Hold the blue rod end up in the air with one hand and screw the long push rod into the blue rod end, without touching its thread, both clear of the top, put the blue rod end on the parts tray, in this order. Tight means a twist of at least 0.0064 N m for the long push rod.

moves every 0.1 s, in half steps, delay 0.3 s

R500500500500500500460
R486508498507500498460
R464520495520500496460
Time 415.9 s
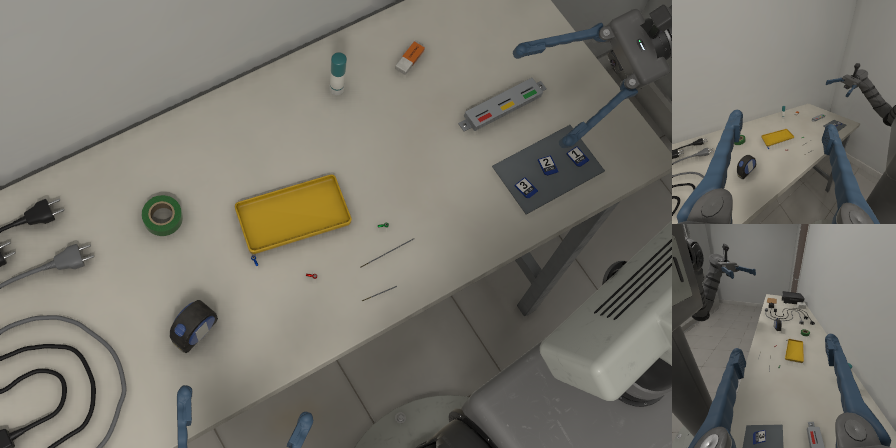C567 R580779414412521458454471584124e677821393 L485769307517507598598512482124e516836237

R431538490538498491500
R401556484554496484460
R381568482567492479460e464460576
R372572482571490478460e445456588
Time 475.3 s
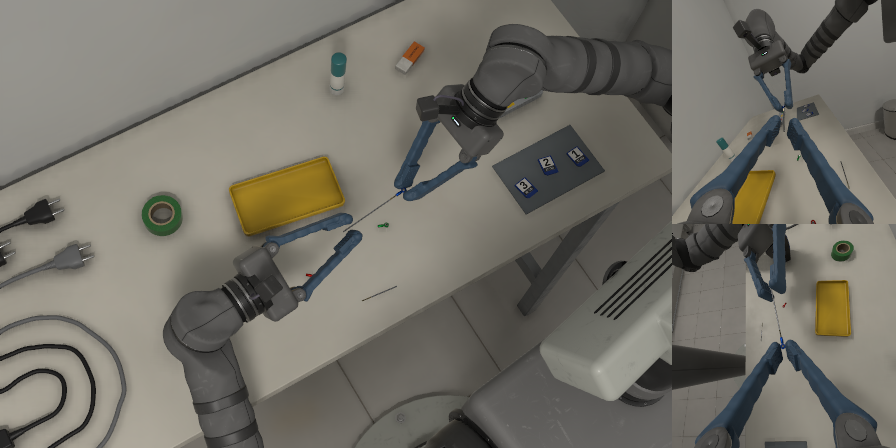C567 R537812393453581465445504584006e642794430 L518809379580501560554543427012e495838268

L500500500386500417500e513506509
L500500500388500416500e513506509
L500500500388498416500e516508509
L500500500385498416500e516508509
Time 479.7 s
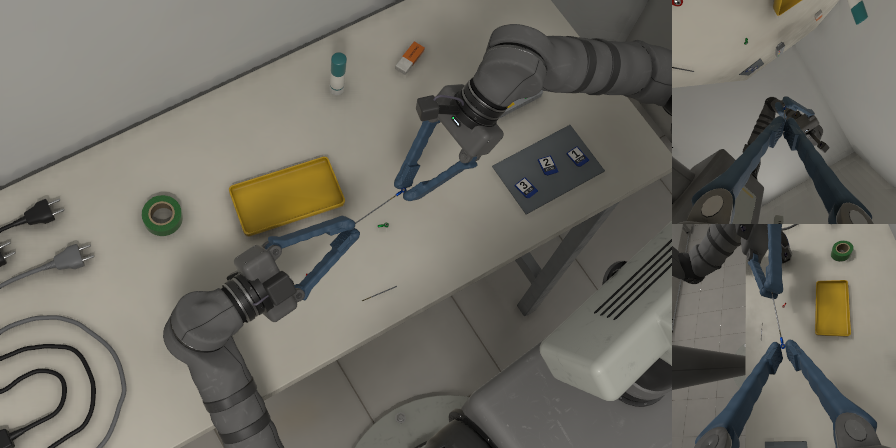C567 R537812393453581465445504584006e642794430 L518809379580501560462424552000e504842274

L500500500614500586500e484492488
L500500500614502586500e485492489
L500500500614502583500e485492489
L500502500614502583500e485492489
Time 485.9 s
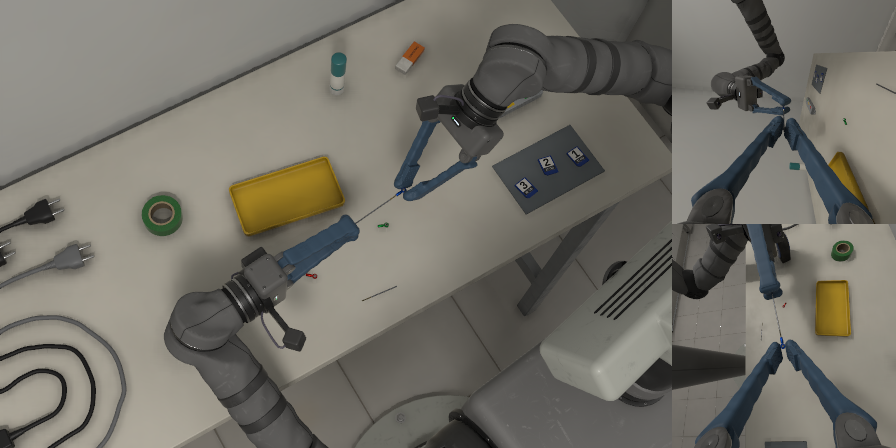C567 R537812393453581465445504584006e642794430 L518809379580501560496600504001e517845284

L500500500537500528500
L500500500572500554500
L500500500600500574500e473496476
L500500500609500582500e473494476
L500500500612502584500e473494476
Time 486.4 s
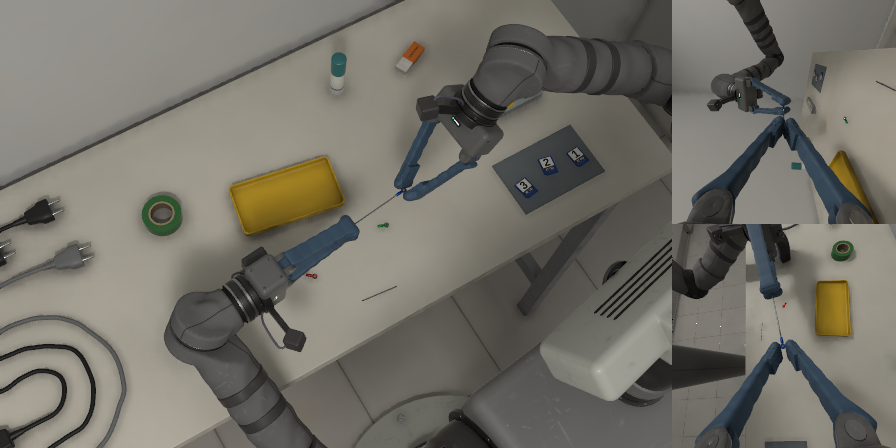C567 R537812393453581465445504584006e642794430 L518809379580501560492599509000e516845284

L500500500614502586500e470494476
L500500500615502584500e472492477
L500500500615500584500e475492477
L500500500614500583500e476492479
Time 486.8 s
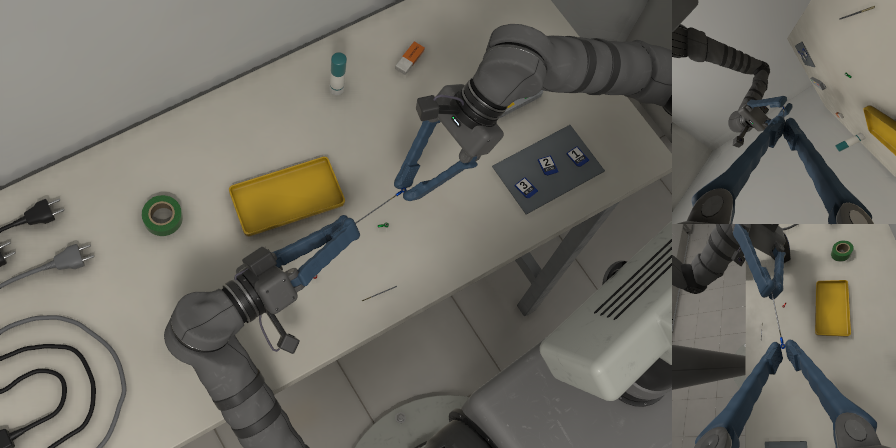C567 R537812393453581465445504584006e642794430 L518809379580501560454564561000e512844279

L500500500612500584500e476492479
L499500499612500584500e476492481
L500500500614500586500e478492483
L500500500615500584500e479492484
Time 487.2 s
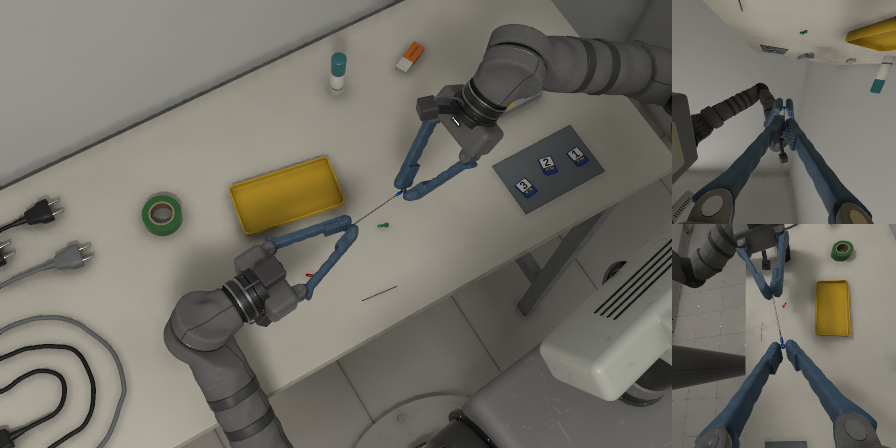C567 R537812393453581465445504584006e642794430 L518809379580500560441486579000e507843276

L500500500615500584500e481492485
L500500500615500584500e482492487
L500500500612500584500e484492488
L500500500612500584500e484492488
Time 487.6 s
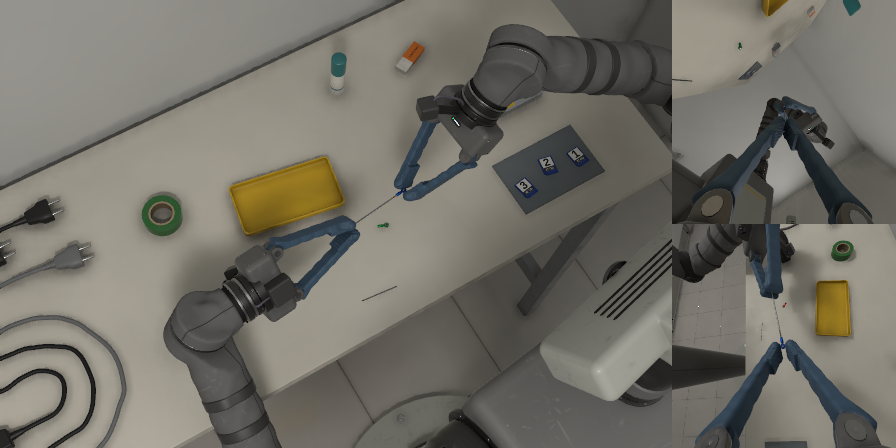C567 R537812393453581465445504584006e642794430 L518809379580501560462424552000e503841273

L499500499612502584500e485492489
L499500499615502584500e485492489
L500502500615502584500e487494491
L500502500615502584500e487494491
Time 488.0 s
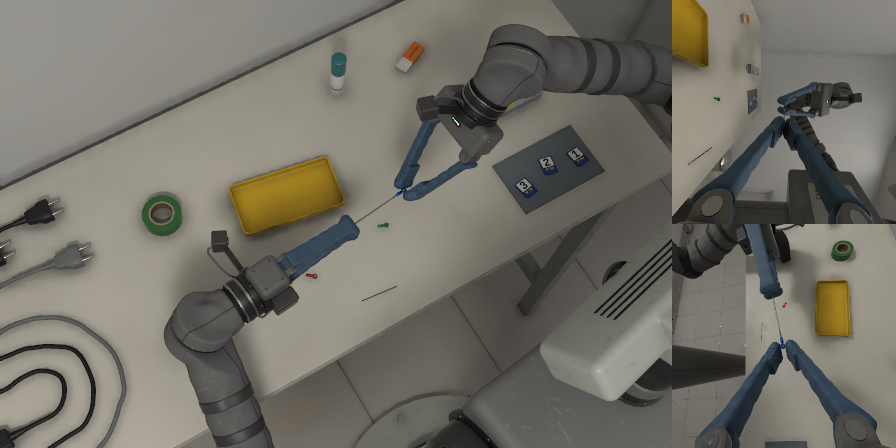C567 R537812393453581465445504584006e642794430 L518809379580501560508401490000e500840270

L500500500614500586500e487494491
L500500500612500584500e487494491
L499500499612500584500e488494492
L500500500614502583500e490494493
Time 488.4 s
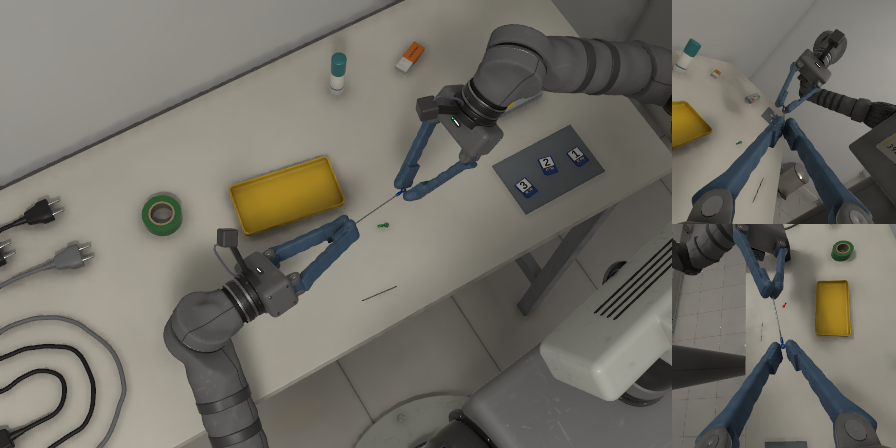C567 R537812393453581465445504584006e642794430 L518809379580500560552451430000e498839269

L500500500615502584500e488494495
L500500500614502586500e488494495
L500500500608500580500e491496495
L499500499577500558500e494496497
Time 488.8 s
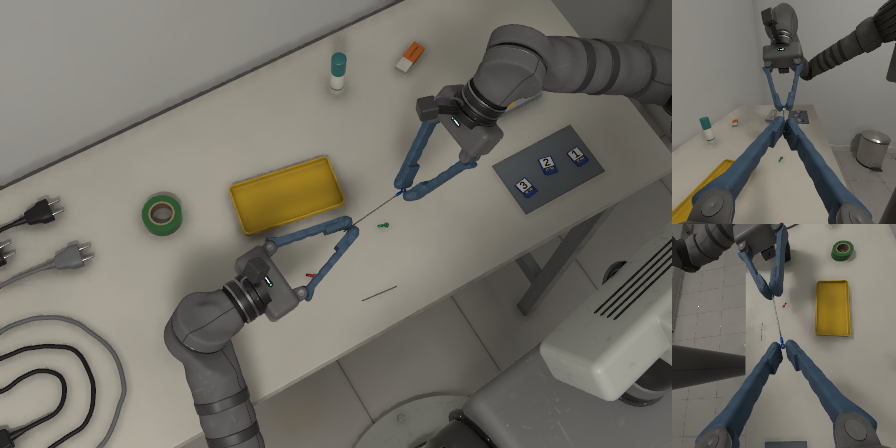C567 R537812393453581465445504584006e642794430 L518809379580501560559521422000e496838267

hold
hold
L500500500503500503500
hold
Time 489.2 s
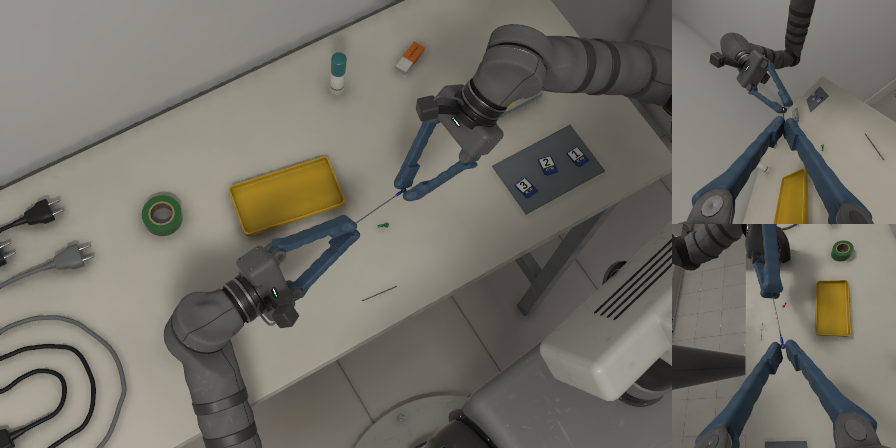C567 R537812393453581465445504584006e642794430 L518809379580501560527589462000e494837266

hold
L500500500500500500510
L500500500500500500506
hold
hold
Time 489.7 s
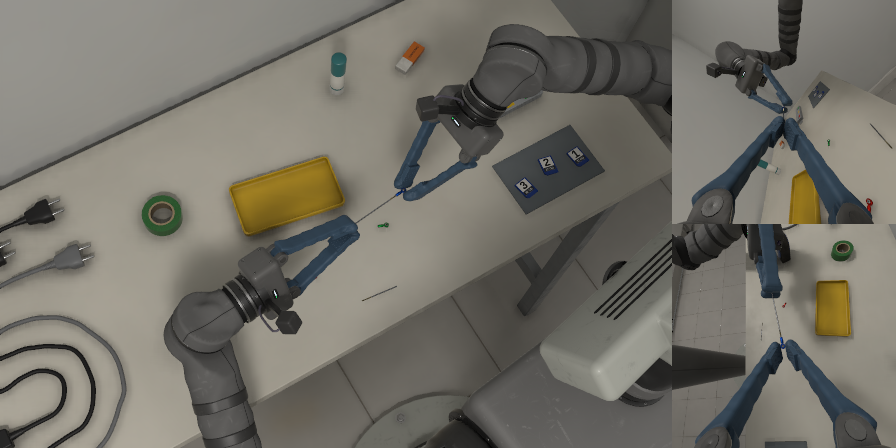C567 R537812393453581465445504584006e642794430 L518809379580501560523592468000e494837266

hold
hold
L500500500479500484500
L500500500445500459500
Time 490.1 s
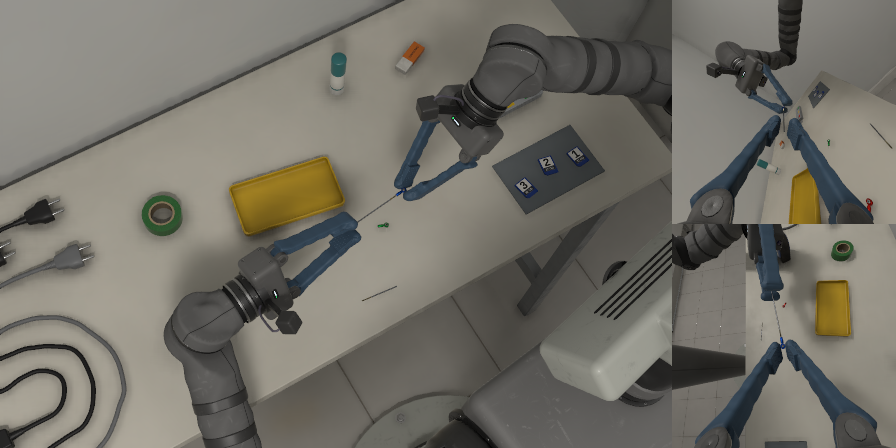C567 R537812393453581465445504584006e642794430 L518809379580501560523592468012e494837266

L500500500411500434500e506504505
L500500500394500421500e510506507
L500500500388498416500e512506508
L500500500386498414500e512506505
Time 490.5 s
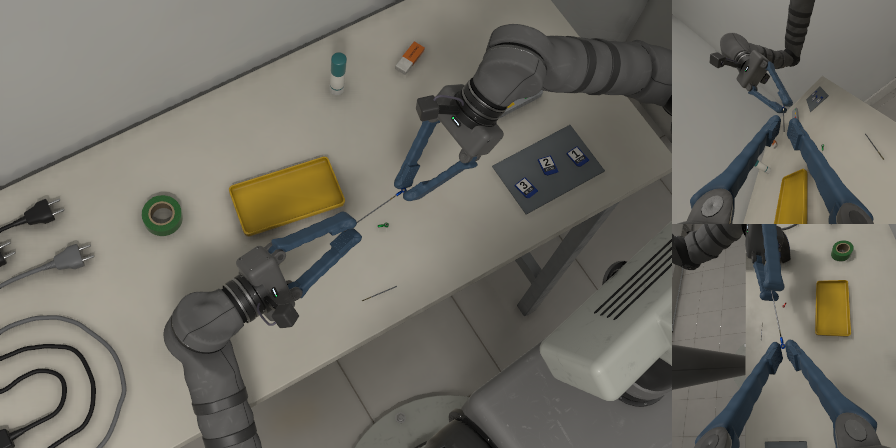C567 R537812393453581465445504584006e642794430 L518809379580501560534581453012e494837266

L500500500386498414500e510506507
L500500500388500416500e512506508
L500500500386500417500e512506508
L500500500386500417500e512506508
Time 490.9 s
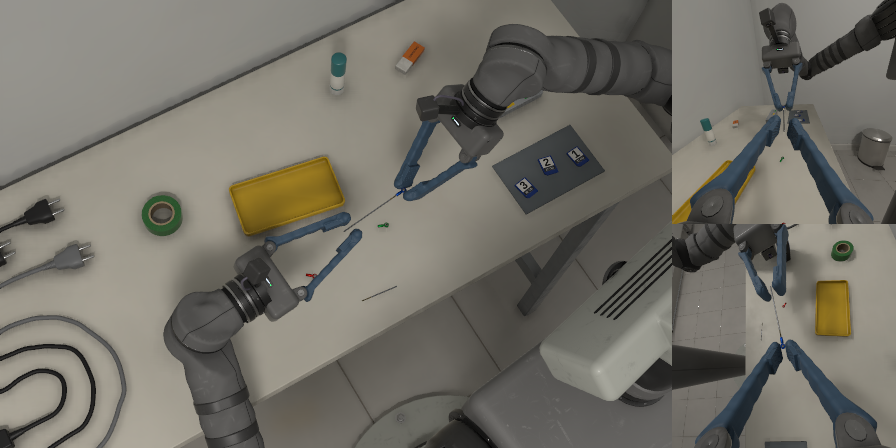C567 R537812393453581465445504584006e642794430 L518809379580501560559513421012e496838267

L500500500385498416500e512506508
L500500500386498414500e515506508
L500500500386498414500e516508509
L500500500386500414500e516508512
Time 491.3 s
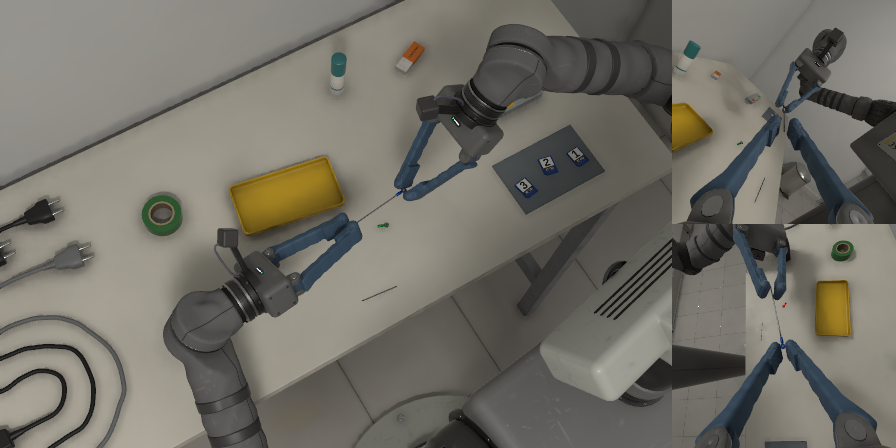C567 R537812393453581465445504584006e642794430 L518809379580501560546436439012e498839269

L500500500385500416500e515508513
L500500500386500417500e516508515
L500500500386500417500e518508513
L500500500386498417500e519508515
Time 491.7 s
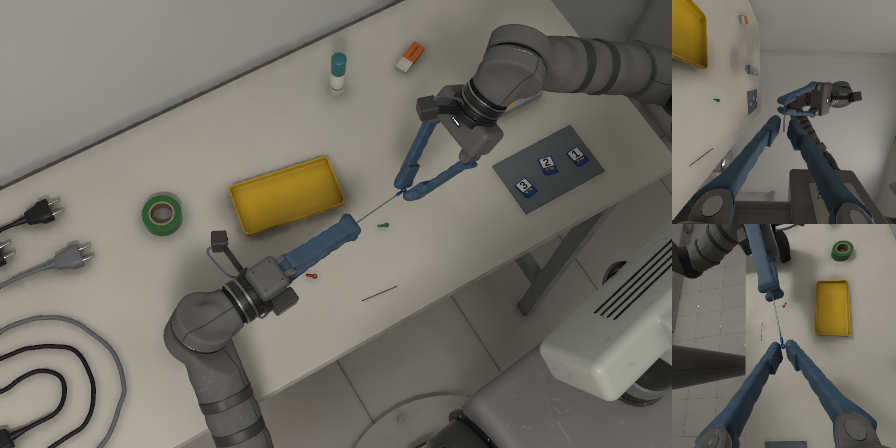C567 R537812393453581465445504584006e642794430 L518809379580500560503400497012e500840270

L500500500386500414500e519508515
L500500500385500416500e521508516
L500500500386500414500e521508519
L500500500386500417500e522508520
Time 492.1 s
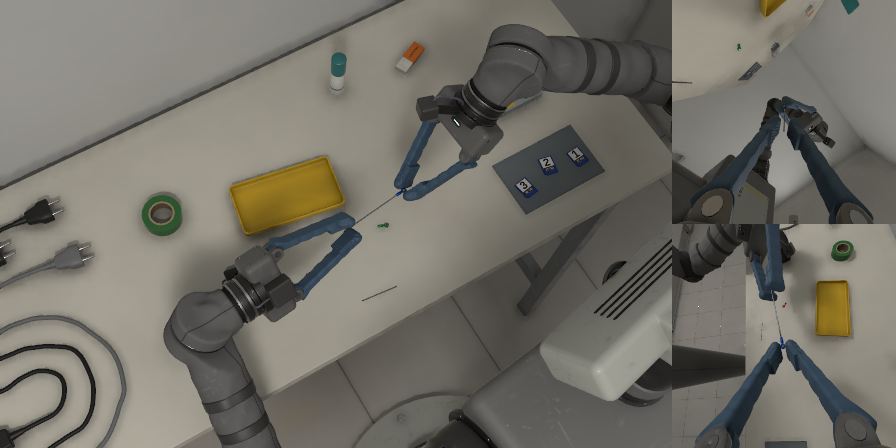C567 R537812393453581465445504584006e642794430 L518809379580501560458429557012e503842273

L500500500386498417500e525508520
L500500500385500416500e525506523
L501500501385500416500e525506523
L500500500386500414500e525506526
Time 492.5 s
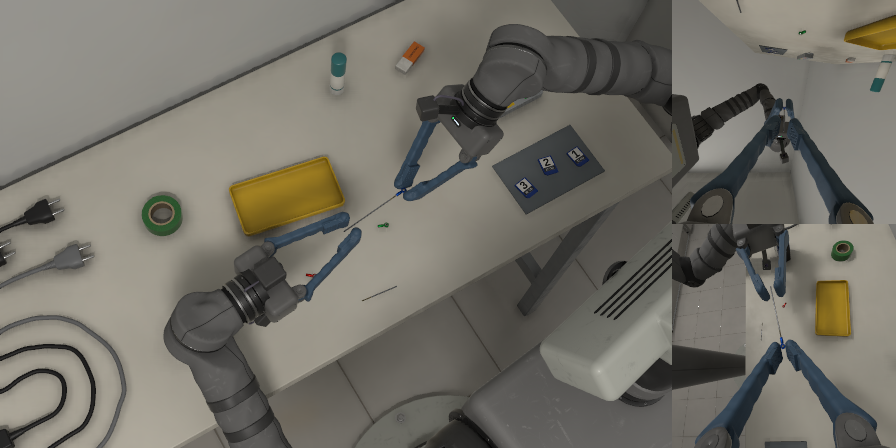C567 R537812393453581465445504584006e642794430 L518809379580501560440505580012e507843276

L500500500388498416500e528506525
L500500500386498417500e530506527
L500500500406500432500
L501500501441500455500
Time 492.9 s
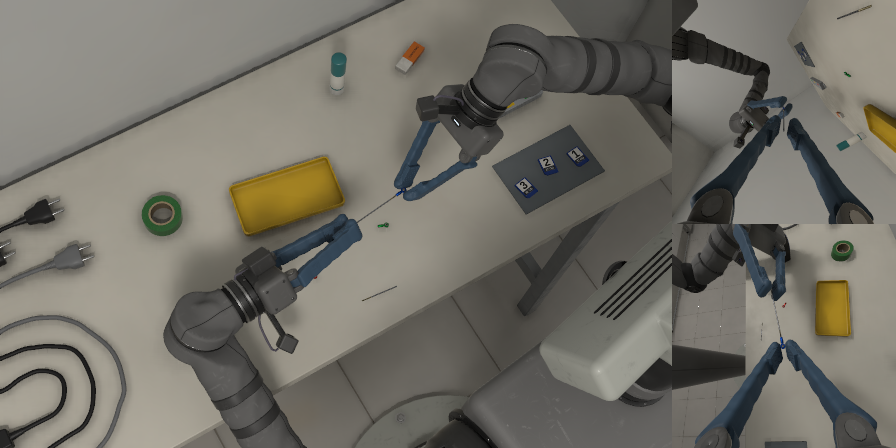C567 R537812393453581465445504584006e642794430 L518809379580501560457570557012e512844279

L500500500
hold
L500500500500500500488
hold
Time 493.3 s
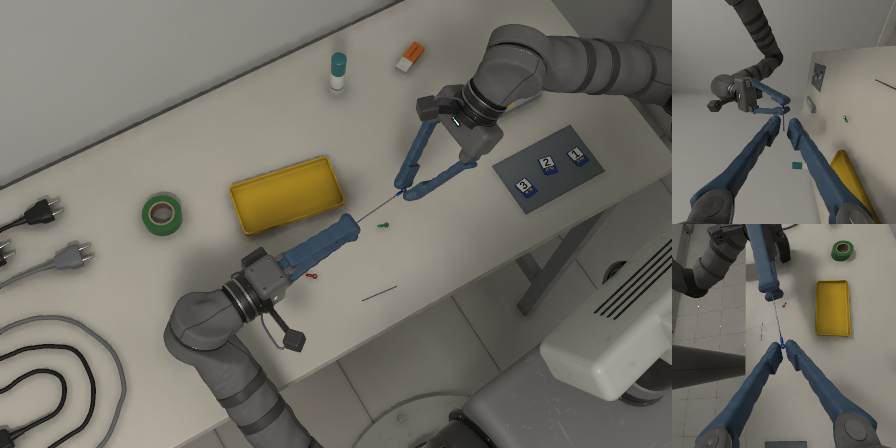C567 R537812393453581465445504584006e642794430 L518809379580501560495600505012e516845283

hold
hold
hold
hold
L500500500519500515500
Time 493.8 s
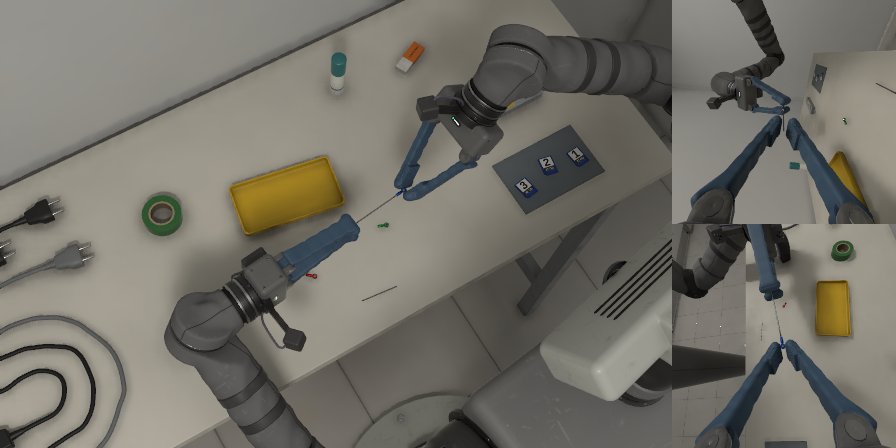C567 R537812393453581465445504584006e642794430 L518809379580501560496600504001e516845283

L500500500555500541500
L500500500589502566500
L500500500606502579500e470494476
L500500500611502583500e472494477
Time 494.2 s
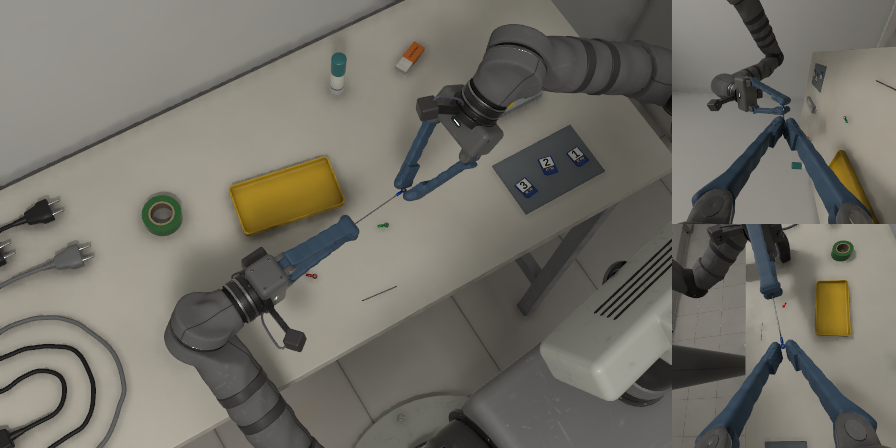C567 R537812393453581465445504584006e642794430 L518809379580501560495600506000e516845283

L500500500612500584500e476494479
L500500500614500586500e473494476
L500500500615500584500e475492477
L500500500615500584500e475492477
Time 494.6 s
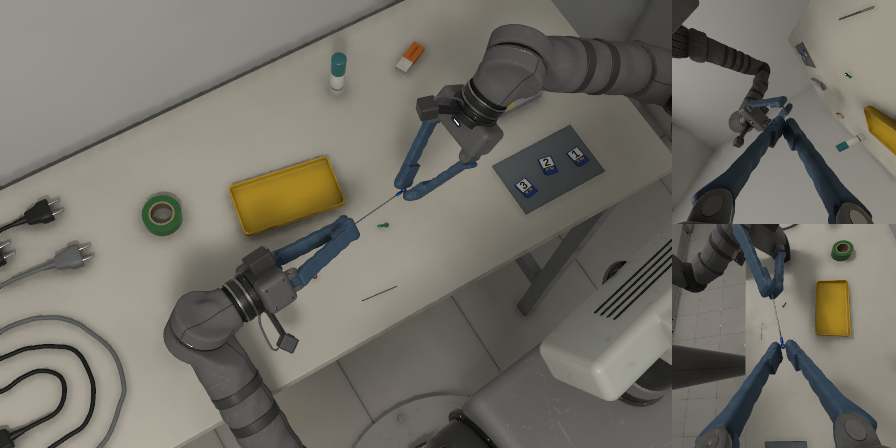C567 R537812393453581465445504584006e642794430 L518809379580501560454564562000e511844279

L500500500614500583500e478492480
L500500500612500584500e476492481
L500500500612500584500e478492483
L500500500614500586500e479492484
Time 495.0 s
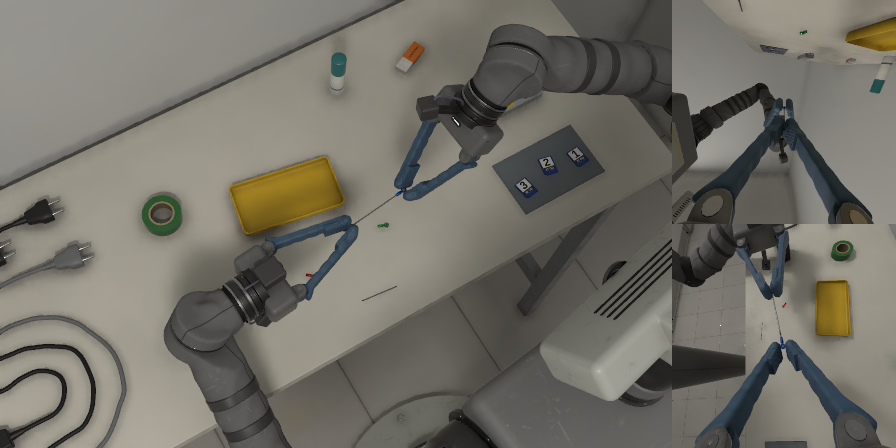C567 R537812393453581465445504584006e642794430 L518809379580500560441486579000e507843275

L500500500614500586500e481492485
L500500500615500584500e482492487
L500500500615502584500e484492488
L499500499615502584500e484492488
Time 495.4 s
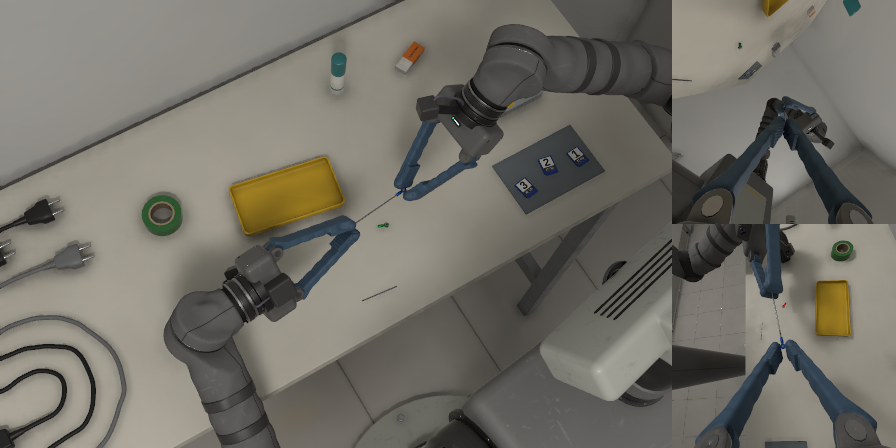C567 R537812393453581465445504584006e642794430 L518809379580501560462424552000e503841272

L499500499612500584500e485492489
L500500500612500584500e485494489
R500500500 L500500500612500584500e487494491
L500500500615502584500e485494492
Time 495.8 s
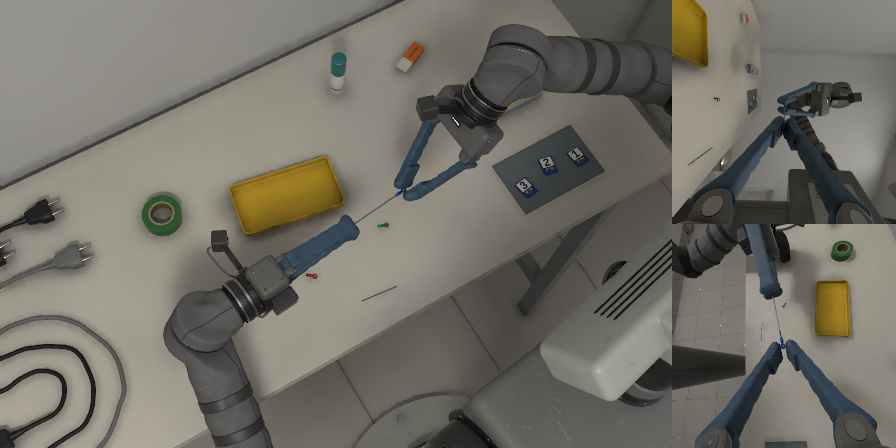C567 R537812393453581465445504584006e642794430 L518809379580501560514403482000e500840270

L500500500615502584500e487494494
L500500500615502584500e487494494
L500500500614500586500e488494492
L500500500614500586500e490494493
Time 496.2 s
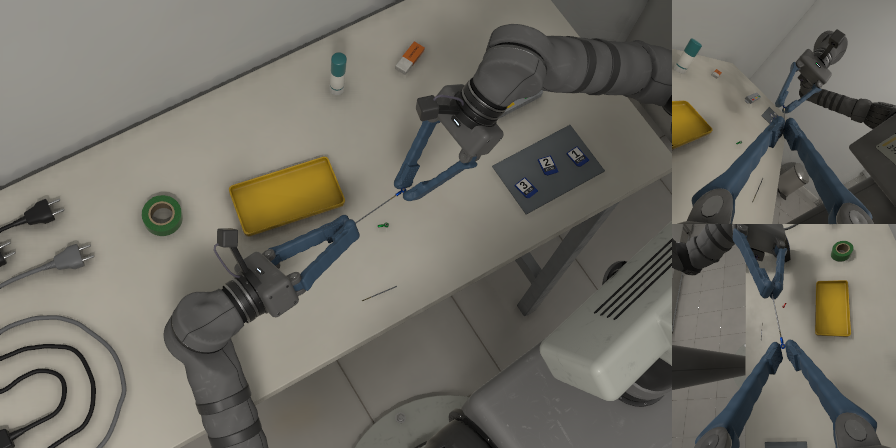C567 R537812393453581465445504584006e642794430 L518809379580501560549442435000e498839269

L500500500612500584500e490494493
L500500500612502584500e490494496
L500500500612502584500e490494496
L500500500595502571500e493496496
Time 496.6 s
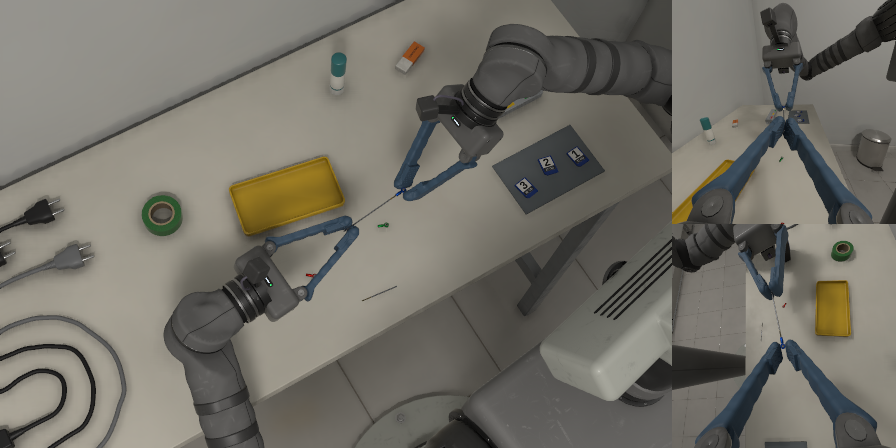C567 R537812393453581465445504584006e642794430 L518809379580501560558522422000e496838267

L500500500560502543500
hold
hold
hold
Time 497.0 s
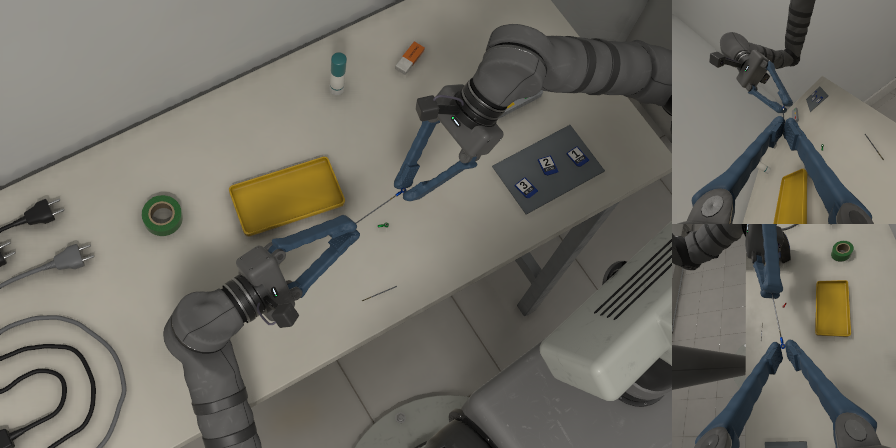C567 R537812393453581465445504584006e642794430 L518809379580501560527589462000e494837266

hold
L500500500500500500510
L500500500500500500506
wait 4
L500500500493500496500
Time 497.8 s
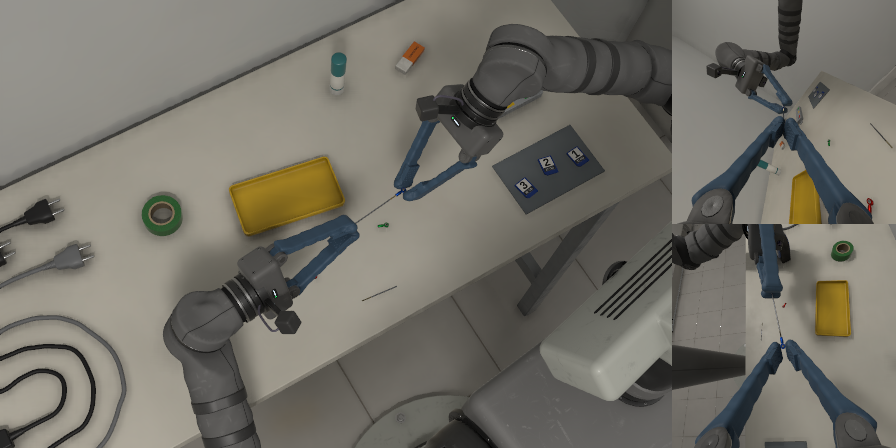C567 R537812393453581465445504584006e642794430 L518809379580501560523592468000e494837267

L500500500463500472500
L500500500428498446500
L500500500400498426500e510504504
L500500500389498417500e512506505
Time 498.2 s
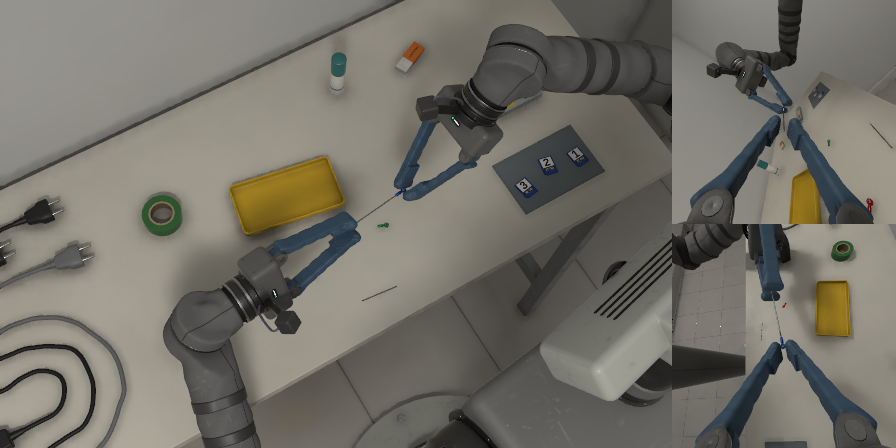C567 R537812393453581465445504584006e642794430 L518809379580501560523592468012e494837267

L500500500388500416500e512506508
L500502500386500414500e510506507
L500500500385500416500e510506507
L500500500385498416500e512506508
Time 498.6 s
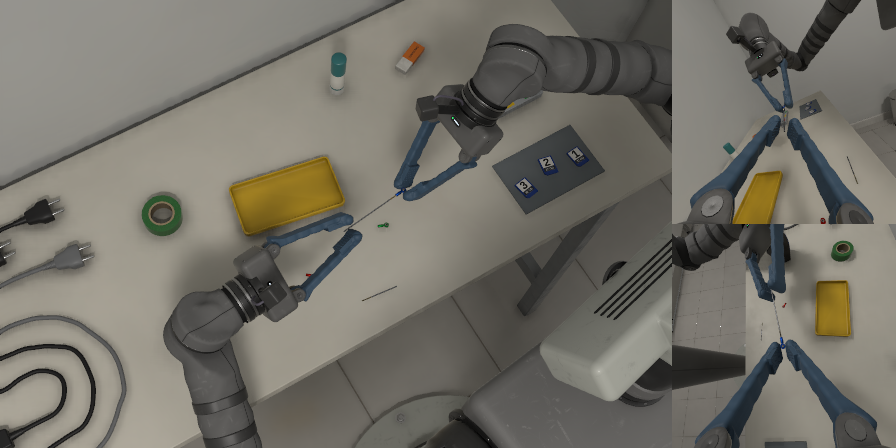C567 R537812393453581465445504584006e642794430 L518809379580501560551552432012e495838267

L500500500386498417500e513506506
L500500500386498417500e513506506
L500500500386500414500e513506509
L500500500386500414500e513506509
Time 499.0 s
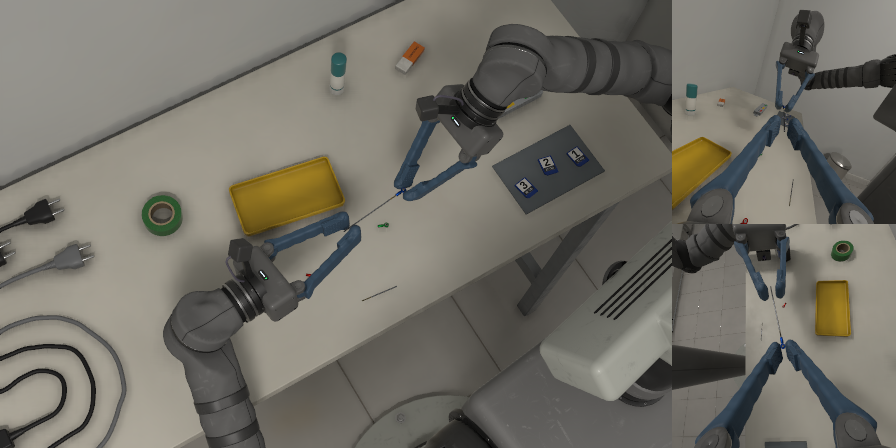C567 R537812393453581465445504584006e642794430 L518809379580501560557472423012e496839268

L500500500386500414500e516508509
L500500500386498417500e516508509
L500500500386498417500e518508510
L500500500385500416500e518508513
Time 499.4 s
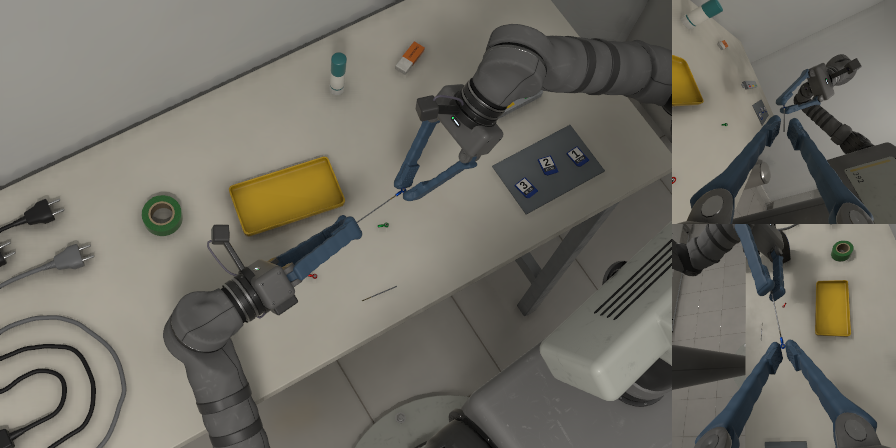C567 R537812393453581465445504584006e642794430 L518809379580500560527410465012e499840270

L500500500386500414500e518508513
L500500500386500414500e519508515
L500500500386500417500e519508515
L500500500386500417500e519508517
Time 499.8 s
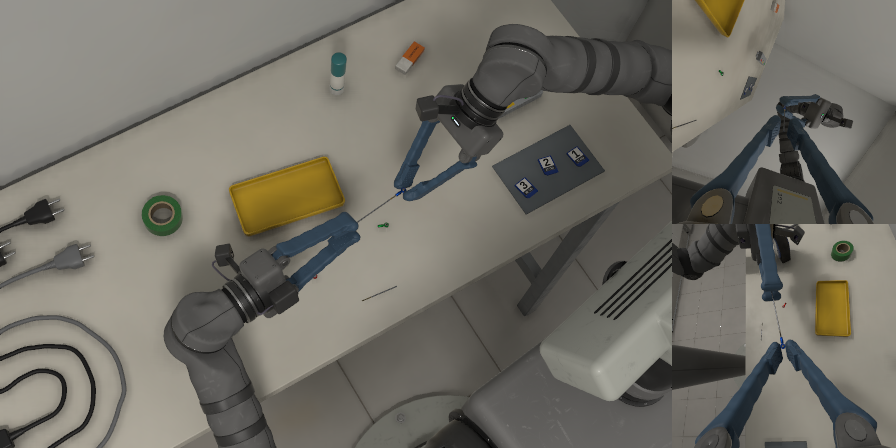C567 R537812393453581465445504584006e642794430 L518809379580501560479407529012e502841271

L500498500385500416500e521508519
L501500501385500416500e524508519
L500500500385498416500e525508520
L500500500386500417500e525508520
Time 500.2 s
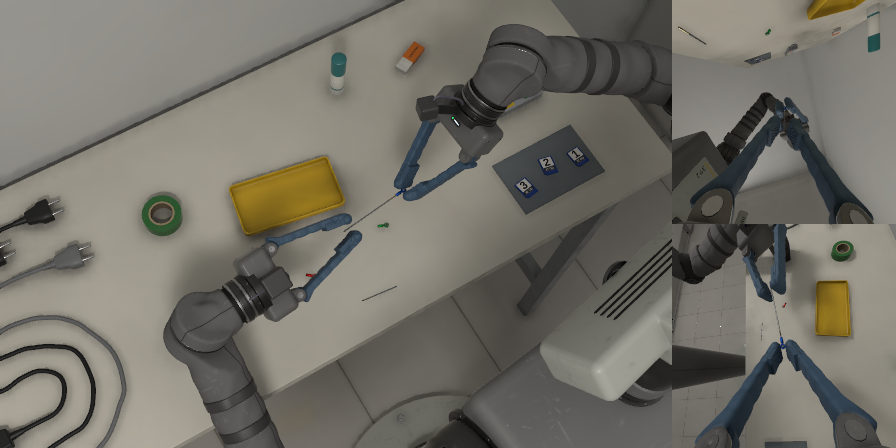C567 R537812393453581465445504584006e642794430 L518809379580501560444464575012e505842274

L500500500388500416500e525506523
L500500500388500416500e527506524
L500500500386498414500e528506525
L500500500391500421500e528506525
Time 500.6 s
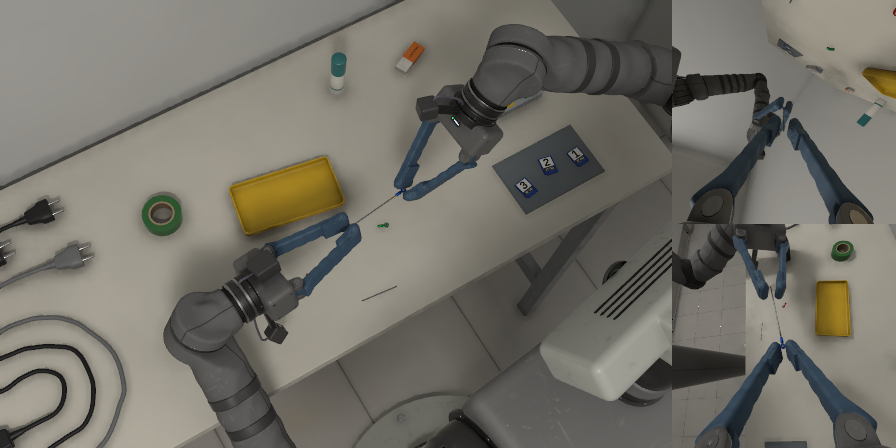C567 R537812393453581465445504584006e642794430 L518809379580501560446545571012e509844277

L500500500422500443500e520504520
Le509502511
L500500500485500489500
L500500500497500497488
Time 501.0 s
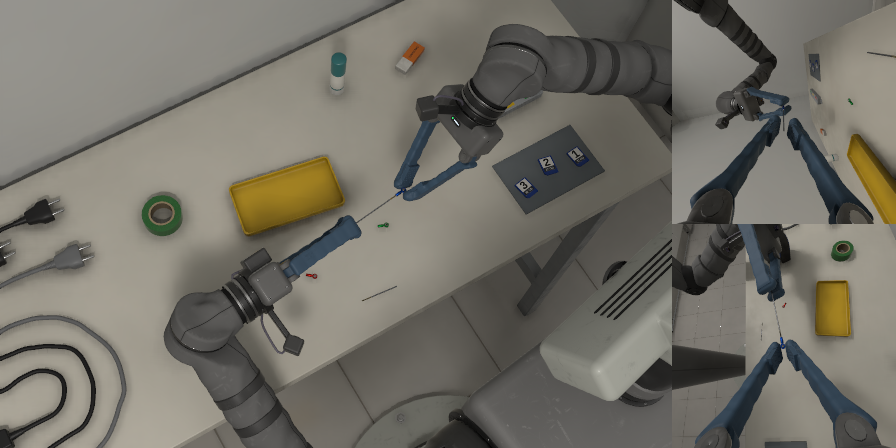C567 R537812393453581465445504584006e642794430 L518809379580501560483596522012e514845281

hold
hold
hold
hold
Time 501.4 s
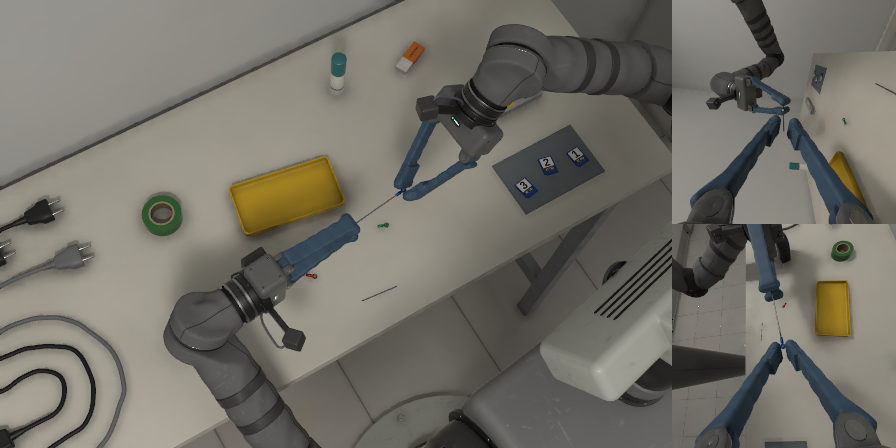C567 R537812393453581465445504584006e642794430 L518809379580501560496600504012e515845283

hold
L500500500506500505500
L500500500537500528500
L500500500572500554500
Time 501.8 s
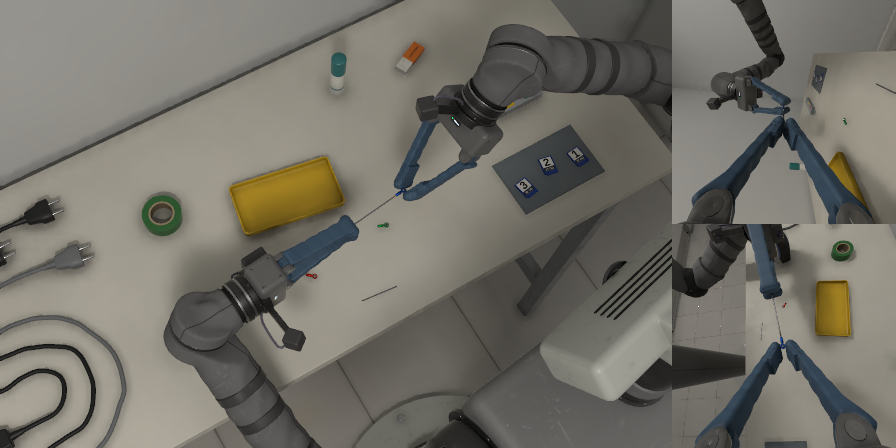C567 R537812393453581465445504584006e642794430 L518809379580501560496600504000e515845283

L500500500600500574500
L500500500609500582500e473494476
L500500500612502584500e475494477
L500500500614502586500e475494480
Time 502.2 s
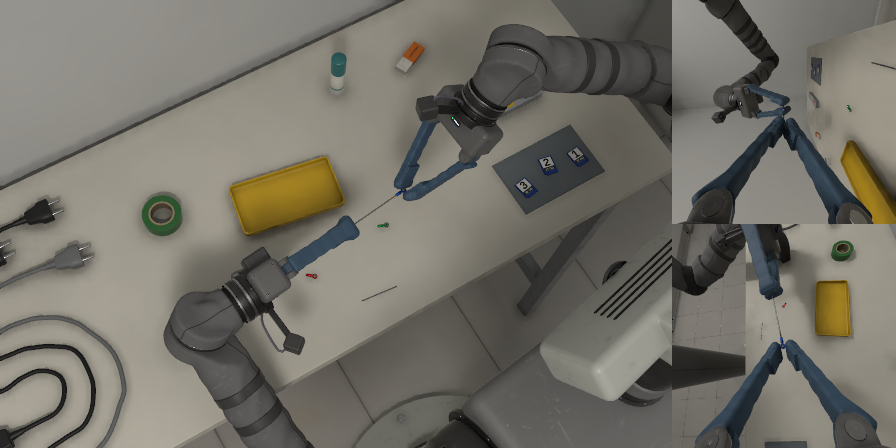C567 R537812393453581465445504584006e642794430 L518809379580501560478593528000e514845281

L500500500615502584500e473492479
L500500500615500584500e476492479
L500500500614500583500e478492480
L500500500612500584500e478492480
